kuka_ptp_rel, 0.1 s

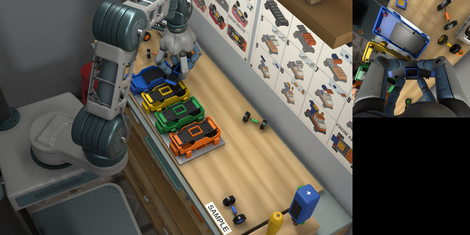R joints 50 -89 21 96 4 62 43, 487 114 125, 2 -2 -100, 99 -13 2, 50, tips 0 -33 157, 33 0 157, 0 36 157, -36 0 158. Torso joints 544. Base. Camera 51 -813 1135, 26 57 -78, 91 -42 0

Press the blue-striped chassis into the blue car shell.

PTP_REL {A1 -0.53, A2 -2.52, A3 -1.30, A4 1.76, A5 0.04, A6 -0.38, A7 10.30}
GRIP(35.3)
